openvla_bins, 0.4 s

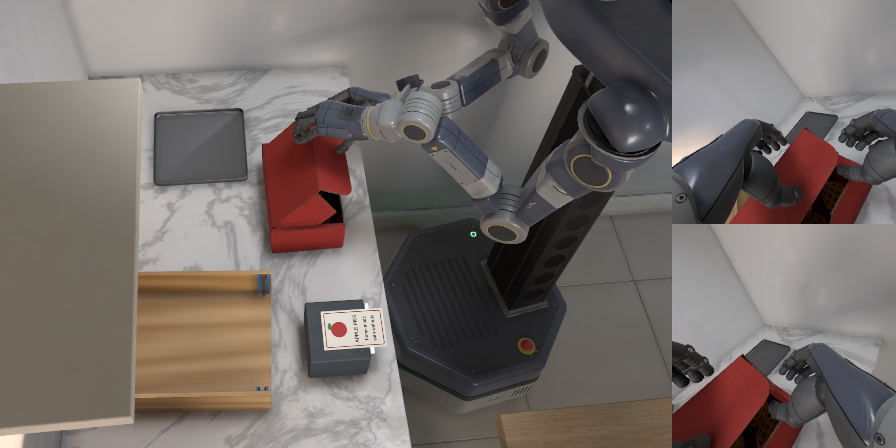R -10 -199 1545, -76 63 16, -52 -74 44, 41, tips 15 19 125, 21 75 125, 4 74 125, -12 75 122, -28 76 109. L -26 -166 1446, -37 40 84, 86 49 15, 64, tips 14 -8 124, 21 -86 125, 4 -86 126, -13 -87 121, -26 -85 110. Base. Camera 1321, 6 -54 -84

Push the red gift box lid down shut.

112 104 132 145 127 119 107 128 128 128 128 128 128 128 128 128 128 128 128 128 128 128 128 128 128 128 128 128 163 130 128 128 128 128 128 128 128 128 128 128 128 128 128 128 128 128 128
